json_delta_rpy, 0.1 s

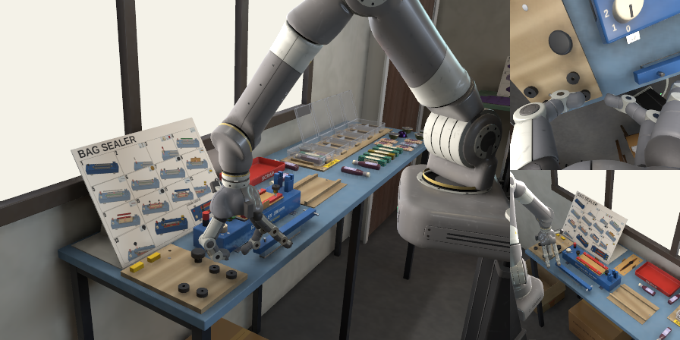R 504 123 43, -1 -1 -100, -67 -74 1, 31, tips 0 -28 158, 30 125 156, 0 26 160, -30 123 158. Base. Camera 196 1032 595, 27 -90 -34, -96 -29 3

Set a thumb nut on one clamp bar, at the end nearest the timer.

{"arm": {"position": {"x": -0.7, "y": 8.2, "z": -3.7}, "rotation": {"roll": 0.0, "pitch": 0.1, "yaw": -3.1}}}
